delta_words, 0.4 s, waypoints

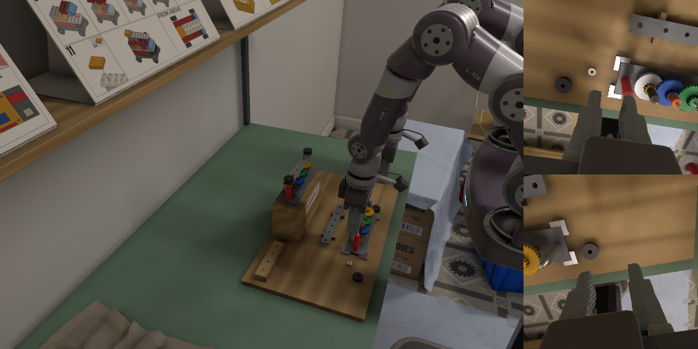R 344 667 1031, 0 100 0, 39 0 92, 35. L 221 663 807, 0 100 1, 39 -1 92, 21. Base. Camera 789, 0 54 84, 100 1 0

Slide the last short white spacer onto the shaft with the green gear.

R right 0 tipaway 0 L left 11 down 67 near 24 tipnear 1 B500500500
